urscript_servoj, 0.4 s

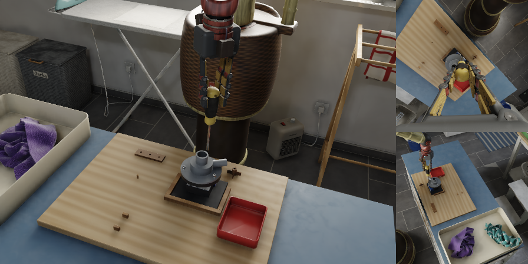R joints -17 10 37 86 0 49 -36, 563 166 295, -4 -2 -100, -80 60 2, 31. Torso joints 414. Camera 1292 459 759, -74 -33 -59, -44 90 4
servoj([-0.3018, 0.1758, 0.6487, 1.4973, -0.0042, 0.8539, -0.6240])
rq_move(195)
set_torso([0.414])

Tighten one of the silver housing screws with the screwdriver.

servoj([-0.3229, 0.1588, 0.6501, 1.5231, -0.0475, 0.8271, -1.5415])
rq_move(255)
